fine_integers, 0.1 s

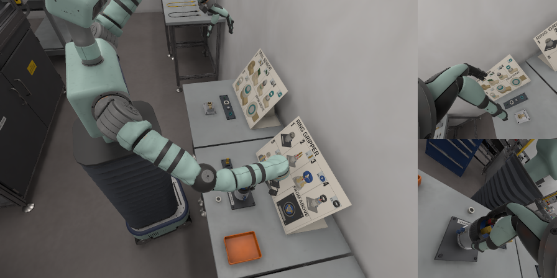R 405 -424 110, 0 0 -100, -81 59 0, 55, tips 13 5 105, 18 72 105, 3 73 106. L 475 38 545, 0 0 -100, -100 0 0, 81, tips 13 10 103, 18 -89 104, 3 -90 105. Base. Camera 88 -750 960, 26 57 -78, 92 -39 2
40450,-42394,11028,-14267,27988,46,5547,1311,481,10462,1778,7247,10550,281,7329,10580,47542,3815,54505,-22208,22193,20,8060,1268,1031,10332,1784,-8904,10426,341,-8954,10524,0,0,0

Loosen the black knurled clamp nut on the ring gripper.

40471,-42359,10977,-11218,29281,-32,6622,1301,-90,10461,1778,7898,10550,281,8030,10580,47564,3834,54499,-22219,22202,27,8060,1268,1031,10332,1784,-8904,10426,341,-8954,10524,5,5,2
